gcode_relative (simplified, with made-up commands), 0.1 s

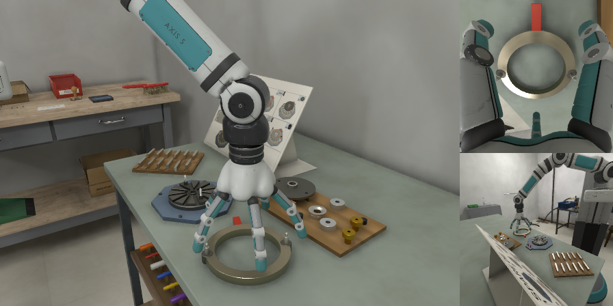R 321 -596 53, 0 0 -100, -10 -99 0, 158, tips 0 -100 140, 95 -31 141, 59 81 140, -59 81 141, -95 -31 141. Base. Camera -126 -913 433, 73 58 -37, 61 -79 -3

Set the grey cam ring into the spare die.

G91 G1 X-0.3 Y-0.6 Z-3.8
